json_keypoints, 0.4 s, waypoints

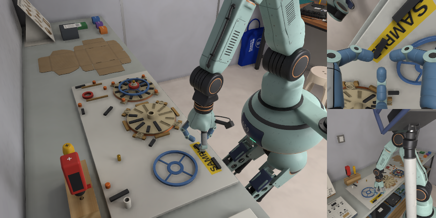R 322 80 47, 0 0 -100, 96 28 0, 30, tips 0 -23 132, 20 11 132, -20 11 132. Base. Camera 644 650 678, -25 -76 -60, -95 32 0
{"arm": {"points": [321.6, 80.2, 166.6, 298.1, 73.1, 46.5, 346.0, 87.4, 46.6], "thumb": [0.0, -23.0, 132.3], "index": [20.2, 11.5, 132.0], "middle": [-19.5, 11.4, 132.2]}, "base": [0.0, 0.0, 0.000]}

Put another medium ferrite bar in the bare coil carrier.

{"arm": {"points": [321.6, 80.5, 131.5, 298.2, 73.4, 11.4, 345.7, 87.8, 11.6], "thumb": [0.0, -22.3, 132.4], "index": [20.3, 11.6, 131.9], "middle": [-19.6, 11.5, 132.1]}, "base": [-0.1, 0.0, 0.000]}
